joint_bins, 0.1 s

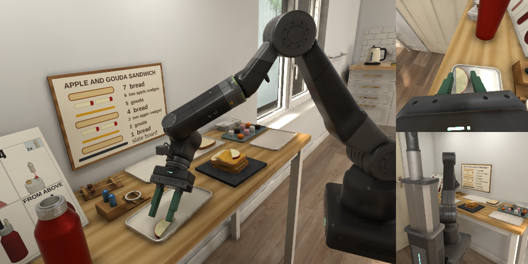R joints -25 46 72 56 53 83, 571 364 893, 1 74 -67, 100 -1 0, 41. Torso joints 390. Base. Camera 247 775 1294, 42 -85 -34, -91 -42 -7

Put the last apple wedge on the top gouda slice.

128 130 128 129 127 126 95 128 128 128 128
